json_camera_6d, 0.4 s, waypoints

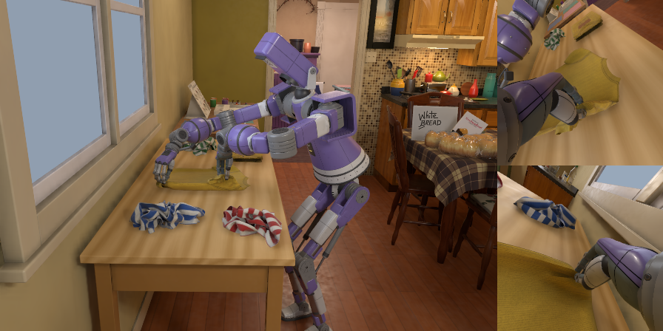R -364 66 1783, -11 99 7, -36 2 -93, 0, tips 16 44 121, 21 57 125, 4 55 123, -12 54 121. L -95 49 1765, -1 97 24, 22 24 -94, 0, tips 16 -42 122, 21 -58 125, 4 -57 124, -12 -54 121. Base. Camera 1450, 2 -95 -30
{"right": {"position": [-0.364, 0.066, 1.783], "rotation": [0.927, 0.126, -0.355, -0.360, 0.023, -0.933], "gripper": 0.000, "thumb": [0.016, 0.044, 0.121], "index": [0.021, 0.057, 0.125], "middle": [0.004, 0.055, 0.123], "ring": [-0.012, 0.054, 0.121]}, "left": {"position": [-0.095, 0.049, 1.765], "rotation": [0.974, -0.042, 0.221, 0.225, 0.240, -0.944], "gripper": 0.000, "thumb": [0.016, -0.042, 0.122], "index": [0.021, -0.058, 0.125], "middle": [0.004, -0.057, 0.124], "ring": [-0.012, -0.054, 0.121]}, "base": [0.000, 0.000, 0.000]}

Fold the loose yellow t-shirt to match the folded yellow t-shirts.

{"right": {"position": [-0.364, 0.055, 1.798], "rotation": [0.948, 0.107, -0.299, -0.287, -0.114, -0.951], "gripper": 0.000, "thumb": [0.016, 0.052, 0.118], "index": [0.020, 0.048, 0.122], "middle": [0.004, 0.055, 0.123], "ring": [-0.012, 0.054, 0.121]}, "left": {"position": [-0.096, 0.027, 1.801], "rotation": [0.983, -0.034, 0.182, 0.185, 0.142, -0.972], "gripper": 0.000, "thumb": [0.016, -0.052, 0.118], "index": [0.020, -0.050, 0.122], "middle": [0.004, -0.054, 0.124], "ring": [-0.012, -0.054, 0.121]}, "base": [0.000, 0.000, 0.000]}
